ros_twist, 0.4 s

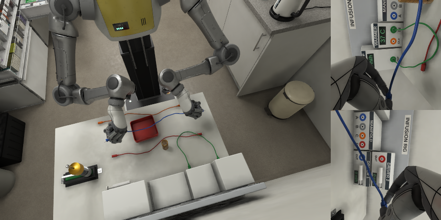R 585 -207 1090, 34 -74 -58, 92 39 5, 1, tips 18 38 122, 19 62 124, 7 49 69, -11 46 61. L 539 225 1022, 20 78 -59, -98 22 -5, 3, tips 17 -33 122, 19 -56 124, 7 -49 68, -11 -46 61. Base. Camera 870 1 1811, -44 7 -90, 25 97 -5

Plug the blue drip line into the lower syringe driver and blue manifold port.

right_twist: {linear: {x: 0.006, y: 0.017, z: 0.006}, angular: {x: -0.04, y: 0.08, z: 0.31}}
right_gripper: {position: 0.000}
right_thumb: {thumb_x: 0.000, thumb_y: 0.000, thumb_z: 0.000}
right_index: {index_x: 0.000, index_y: 0.000, index_z: 0.000}
right_middle: {middle_x: 0.000, middle_y: 0.000, middle_z: 0.000}
right_ring: {ring_x: 0.000, ring_y: 0.000, ring_z: 0.000}
left_twist: {linear: {x: 0.017, y: -0.037, z: 0.041}, angular: {x: 0.03, y: 0.03, z: -0.40}}
left_gripper: {position: 0.000}
left_thumb: {thumb_x: 0.000, thumb_y: 0.000, thumb_z: 0.000}
left_index: {index_x: 0.000, index_y: 0.000, index_z: 0.000}
left_middle: {middle_x: 0.000, middle_y: 0.000, middle_z: 0.000}
left_ring: {ring_x: 0.000, ring_y: 0.000, ring_z: 0.000}
cmd_vel: {linear: {x: 0.000, y: 0.000}, angular: {z: 0.000}}
